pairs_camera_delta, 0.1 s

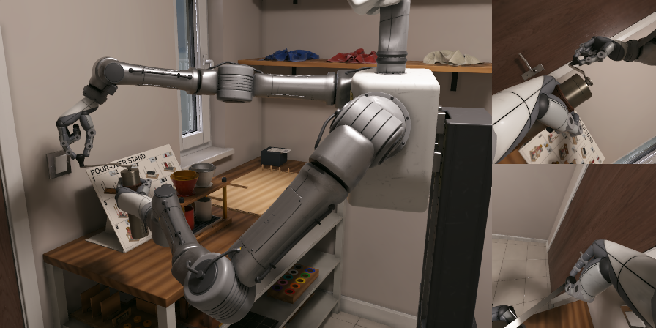R -446 -29 1258, 9 97 23, -92 16 -35, 7, tips 16 33 134, 18 65 135, 7 48 68, -11 47 60. L -305 45 1321, -3 -44 90, 100 5 6, 0, tips 18 -41 121, 22 -46 100, 6 -33 92, -9 -28 80. Base. Camera 1564, -1 -96 -27

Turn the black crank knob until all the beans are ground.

R: position x=+18 y=-14 z=+52 rotation rx=+0.1 ry=+0.0 rz=+0.5 grip=-7 thumb thumb_x=-1 thumb_y=+19 thumb_z=-6 index index_x=+1 index_y=-13 index_z=-4 middle middle_x=+0 middle_y=-1 middle_z=+0 ring ring_x=+0 ring_y=-1 ring_z=+0 | L: position x=+2 y=-2 z=+2 rotation rx=-0.8 ry=-1.1 rz=+1.2 thumb thumb_x=+9 thumb_y=-44 thumb_z=-23 index index_x=-2 index_y=-2 index_z=-43 middle middle_x=+0 middle_y=-10 middle_z=-35 ring ring_x=+2 ring_y=-17 ring_z=-29 | base forward=+0 left=+0 turn_left=+0.0
